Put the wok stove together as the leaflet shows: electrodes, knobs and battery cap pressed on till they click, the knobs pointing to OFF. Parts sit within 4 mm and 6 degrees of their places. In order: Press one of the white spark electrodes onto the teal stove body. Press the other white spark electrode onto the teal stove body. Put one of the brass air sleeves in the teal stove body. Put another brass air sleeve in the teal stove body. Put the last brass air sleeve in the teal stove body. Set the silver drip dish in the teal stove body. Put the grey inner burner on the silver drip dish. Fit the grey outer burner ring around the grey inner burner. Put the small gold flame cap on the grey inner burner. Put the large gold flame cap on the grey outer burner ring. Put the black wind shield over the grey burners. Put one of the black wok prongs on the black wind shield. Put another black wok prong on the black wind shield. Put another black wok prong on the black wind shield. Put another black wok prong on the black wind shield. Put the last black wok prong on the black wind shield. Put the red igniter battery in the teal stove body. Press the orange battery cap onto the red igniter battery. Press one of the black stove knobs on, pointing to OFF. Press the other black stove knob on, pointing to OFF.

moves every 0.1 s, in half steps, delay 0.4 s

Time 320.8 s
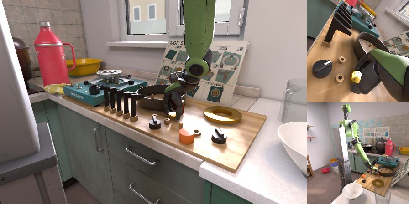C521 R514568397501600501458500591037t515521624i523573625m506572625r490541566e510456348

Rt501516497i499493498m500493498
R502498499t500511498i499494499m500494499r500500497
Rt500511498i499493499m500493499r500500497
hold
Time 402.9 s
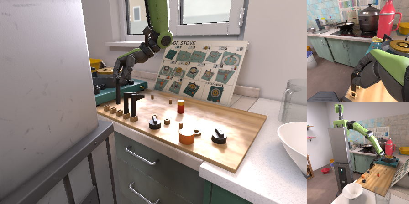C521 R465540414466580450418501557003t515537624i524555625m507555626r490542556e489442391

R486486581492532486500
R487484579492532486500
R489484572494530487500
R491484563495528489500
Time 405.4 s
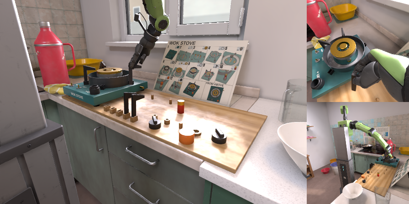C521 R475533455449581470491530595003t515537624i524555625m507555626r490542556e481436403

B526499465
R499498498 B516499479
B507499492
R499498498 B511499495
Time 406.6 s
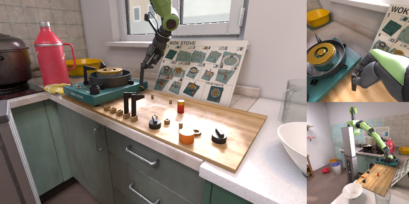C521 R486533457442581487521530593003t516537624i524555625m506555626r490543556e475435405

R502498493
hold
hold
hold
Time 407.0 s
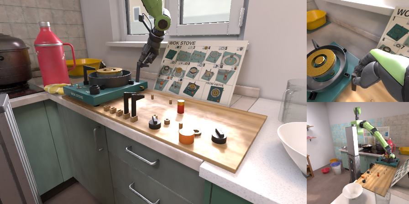C521 R482533465442581489525530592003t516537624i524555625m506555626r490543556e469435413

hold
hold
R500498500 B500500500
R500500508500504500500
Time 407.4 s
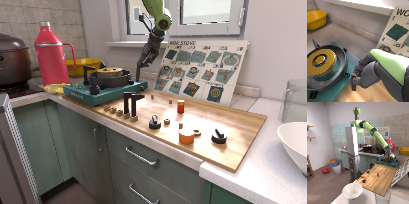C521 R482533464442581489525530592003t516537624i524555625m506555626r490543556e469435413

R501502518499510498500
R502506537501518496500
R503506553500526494500
R503504562500532492500
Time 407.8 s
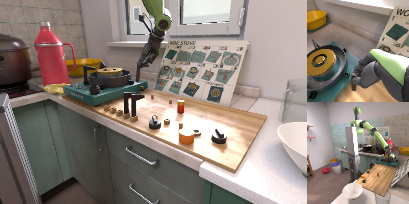C521 R483533464442581490525530592003t516537624i524555625m506555626r490543556e469435413

R504500565502534491500
R504498565504536491500
R503498562506536490500
R499498556507536490500
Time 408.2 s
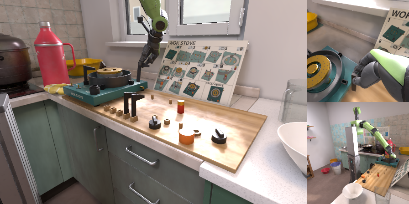C521 R483534472443582497538529588003t516537624i524555625m506555626r490543556e469435415

R495496549508536492500
R493498541510534491500
R491500536511534488500
R487502529512534490500
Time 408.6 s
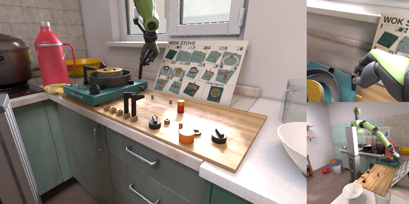C521 R484534487451586513562524575003t516537624i524555625m506555626r490543556e468434420

R486502523512534490500
R484502517512534490500
R482504511512534490500
R479504508510534491500
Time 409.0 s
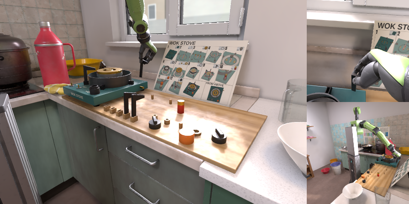C521 R483534497463587531581514557003t516537624i524555625m506555626r490543556e467434422

R476502509510534491500
R475500507508534492500
R474498505507536494500t501515495
R475496507505536495500
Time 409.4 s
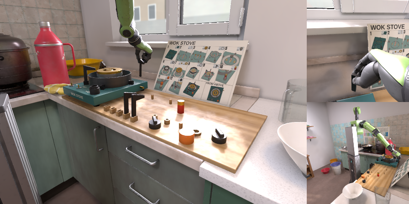C521 R481534501477586545592505538003t516537624i524555625m506555626r490543556e466440420

R474492510503536495500
R476490509503536495500
R476488509501536496500
R477486508499538498500
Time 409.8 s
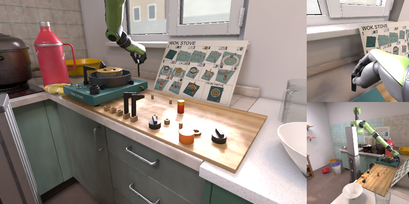C521 R476535503498583555600496509003t516537624i524555625m506555626r490543556e461449419

R476486509499538498500
R475486507498536501500
R474488505499536502500
R471490502497536503500
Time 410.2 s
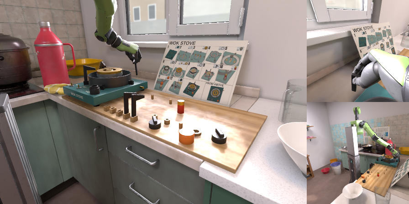C521 R472533505516582554598493481003t515537624i524555625m506555626r490543556e453459422

R469492500497536505500
R466496499497534505500
R468500497497530505500
R476500496497522505500
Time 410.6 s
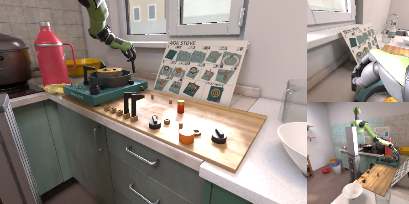C521 R467531507530583547589493455003t515537624i524555625m506555626r490543556e443465429

R483500499499512502500
R491500498
R498500499500502500500
hold
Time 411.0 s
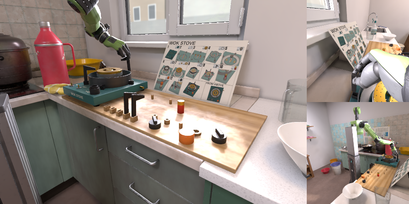C521 R460530506538585536575495434003t515537624i524555625m506555626r490543556e433469437

hold
R501500504498498501500
R504502505
R505504505499498502500
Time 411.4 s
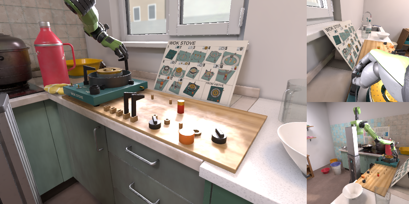C521 R458530506539586533571495429003t515537624i524555625m506555626r490543556e430469439

R503506503
R500504500500498500500
hold
R500498500
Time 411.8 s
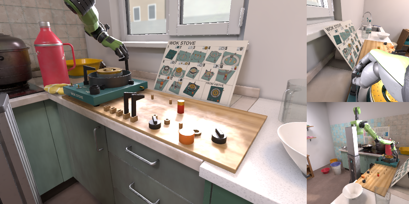C521 R458530506538586533571495430003t515537624i524555625m506555626r490543556e430469440

R500498500
hold
hold
hold
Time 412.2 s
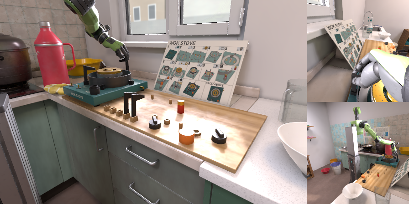C521 R459532507537587533572495431003t515537624i524555625m506555626r490543556e430469440

R498498499
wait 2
R500498500
hold
R500500500
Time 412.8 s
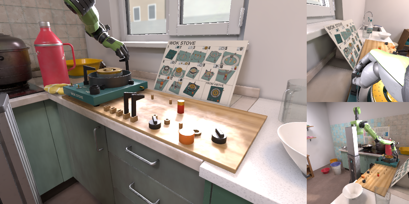C521 R459531507537587533572495431003t515537624i524555625m506555626r490543556e430469440

R500502500
R500504500
R500506500502502501500
R500506500
R499504498500500500500
R499504498
R500506500501500502500
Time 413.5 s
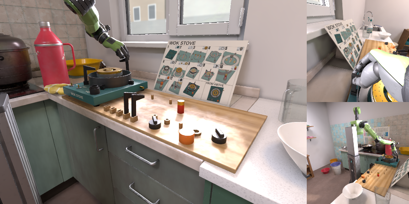C521 R459532507537587533572495431003t515537624i524555625m506555626r490543556e430469440

R498508501
R498508501
R500508500501498502500
R500508500
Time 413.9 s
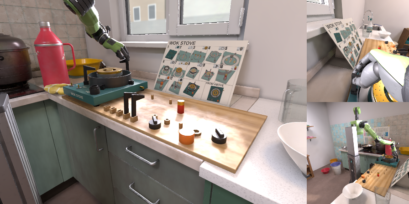C521 R459533507537587533572496430003t515537624i524555625m506555626r490543556e429469440

R499510498501500502500
R498508501
R498506501501500502500
R498506501
